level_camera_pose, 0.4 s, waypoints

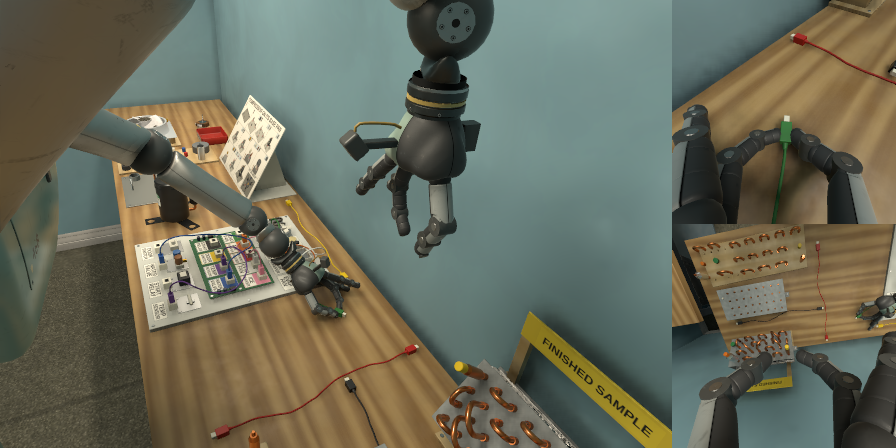R 106 284 445, 0 100 0, -36 0 93, 27, tips 0 -23 145, 23 103 129, 0 21 147, -23 103 129. L 39 791 859, 71 63 -33, -47 7 -88, 5, tips 0 14 142, 23 -89 140, 0 -9 143, -23 -95 136. Base. Camera 807, 3 53 85, 100 -5 0
R526571361500600500464500593027t500500500i500500500m500500500r500500500 L510698465571563467453507412005t500500500i500500500m500500500r500500500 B500500500

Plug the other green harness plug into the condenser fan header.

L509678465570563466453505412000t500470482i500503502m500541470r500512507
